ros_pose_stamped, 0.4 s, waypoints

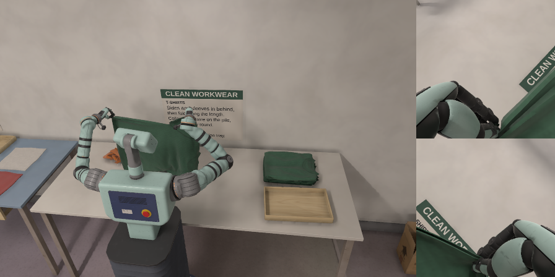R 541 -146 518, 72 8 -69, 69 8 72, 0, tips 13 34 105, 18 40 105, 3 37 105. L 577 367 483, 72 -19 -66, -64 17 -75, 0, tips 12 -30 105, 18 -42 106, 3 -41 107. Base. Camera -1072 -588 1449, 82 17 -55, 17 -98 -6
right_pose: {position: {x: 0.5411, y: -0.1461, z: 0.5180}, orientation: {x: 0.613, y: 0.686, z: 0.291, w: 0.264}}
right_gripper: {position: 0.0000}
right_thumb: {thumb_x: 0.0133, thumb_y: 0.0344, thumb_z: 0.1047}
right_index: {index_x: 0.0183, index_y: 0.0403, index_z: 0.1049}
right_middle: {middle_x: 0.0034, middle_y: 0.0366, middle_z: 0.1046}
left_pose: {position: {x: 0.5765, y: 0.3667, z: 0.4827}, orientation: {x: -0.555, y: 0.724, z: -0.326, w: 0.250}}
left_gripper: {position: 0.0000}
left_thumb: {thumb_x: 0.0123, thumb_y: -0.0299, thumb_z: 0.1050}
left_index: {index_x: 0.0181, index_y: -0.0424, index_z: 0.1056}
left_middle: {middle_x: 0.0031, middle_y: -0.0405, middle_z: 0.1065}
base: {forward: 0.0000, left: 0.0000, turn_left: 0.000}

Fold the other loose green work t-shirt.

right_pose: {position: {x: 0.5814, y: -0.1559, z: 0.5763}, orientation: {x: 0.598, y: 0.659, z: 0.335, w: 0.309}}
right_thumb: {thumb_x: 0.0192, thumb_y: 0.0744, thumb_z: 0.0771}
right_index: {index_x: 0.0133, index_y: 0.0119, index_z: 0.0860}
right_middle: {middle_x: 0.0051, middle_y: 0.0239, middle_z: 0.0954}
left_pose: {position: {x: 0.6188, y: 0.3572, z: 0.5404}, orientation: {x: -0.543, y: 0.703, z: -0.363, w: 0.281}}
left_thumb: {thumb_x: 0.0190, thumb_y: -0.0723, thumb_z: 0.0786}
left_index: {index_x: 0.0149, index_y: -0.0155, index_z: 0.0884}
left_middle: {middle_x: 0.0048, middle_y: -0.0240, middle_z: 0.0954}
